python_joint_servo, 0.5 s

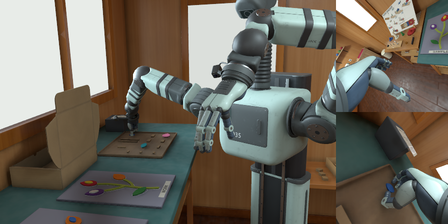R joints 144 60 -86 77 -4 -14 52, -1 -791 3, -1 -2 -100, -64 -77 2, 16, tips 14 20 91, 14 59 92, 5 37 62, -8 34 55. L joints 153 30 59 100 69 -19 -23, 504 165 291, 0 0 -100, -100 0 0, 81, tips 13 10 103, 18 -89 104, 3 -89 105, -11 -90 102. Torso joints 680. Base. Camera 971 526 475, -67 -71 -21, -72 69 -3
right.servo_j([2.510, 1.044, -1.495, 1.344, -0.073, -0.249, 0.910])
right.gripper.move(0.016)
right.move_thumb(0.014, 0.020, 0.091)
right.move_index(0.014, 0.059, 0.092)
right.move_middle(0.005, 0.037, 0.062)
right.move_ring(-0.008, 0.034, 0.055)
left.servo_j([2.670, 0.530, 1.033, 1.747, 1.211, -0.330, -0.399])
left.gripper.move(0.081)
left.move_thumb(0.013, 0.010, 0.103)
left.move_index(0.018, -0.089, 0.104)
left.move_middle(0.003, -0.089, 0.105)
left.move_ring(-0.011, -0.090, 0.102)
torso.move(0.680)
base.move(0.000, 0.000, 0.000)

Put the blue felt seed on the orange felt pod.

right.servo_j([2.510, 1.045, -1.495, 1.344, -0.073, -0.248, 0.910])
right.gripper.move(0.007)
right.move_thumb(0.014, 0.025, 0.091)
right.move_index(0.015, 0.051, 0.092)
base.move(0.000, 0.000, 0.001)
